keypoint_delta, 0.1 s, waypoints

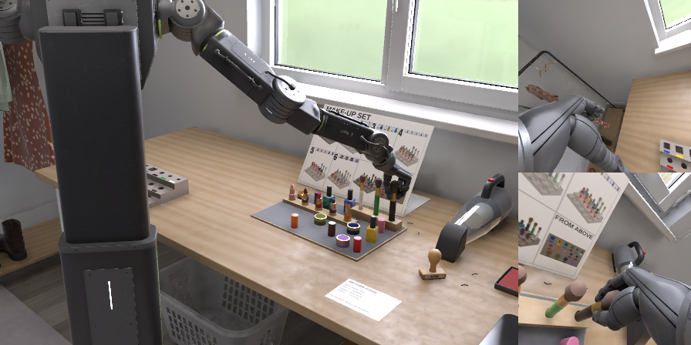R 391 637 1460, -1 100 0, 94 1 33, 11, tips 12 25 105, 21 48 106, 6 48 105, -8 34 52, -17 33 47. L -490 160 1831, 0 100 0, 13 0 -99, 81, tips 13 10 103, 18 -89 104, 3 -90 105, -11 -90 102, -24 -88 86. Base. Camera 1511, 0 36 93, 100 0 0

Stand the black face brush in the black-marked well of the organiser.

R499461500512500504492499497t502510497i498494498m500496498r500500498l500500498 L500500500500500500500500500 B500501500
